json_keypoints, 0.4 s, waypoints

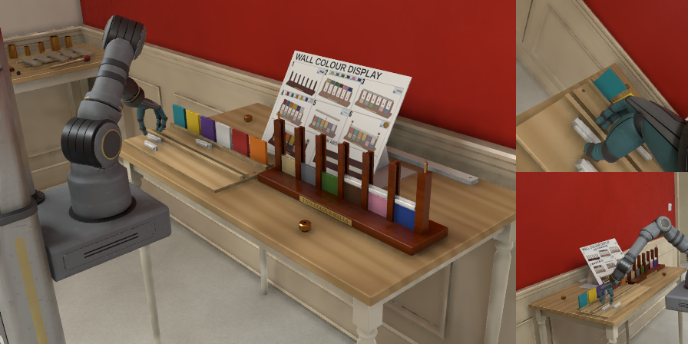R 405 377 829, 0 0 -100, 100 4 0, 33, tips 13 16 104, 18 62 106, 4 63 105. Base. Camera -429 -1206 1461, 56 72 -41, 78 -63 -5
{"arm": {"points": [404.8, 377.4, 949.1, 377.8, 376.0, 829.2, 431.2, 378.1, 829.1], "thumb": [13.0, 16.3, 104.3], "index": [17.9, 62.1, 105.6], "middle": [3.6, 62.6, 105.3]}, "base": [0.0, 0.0, 0.000]}

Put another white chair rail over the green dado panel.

{"arm": {"points": [398.2, 382.7, 934.3, 373.7, 381.3, 814.3, 422.2, 383.6, 814.2], "thumb": [13.0, 18.3, 103.9], "index": [17.9, 60.6, 105.1], "middle": [3.6, 59.9, 104.4]}, "base": [-0.1, 0.2, 0.000]}
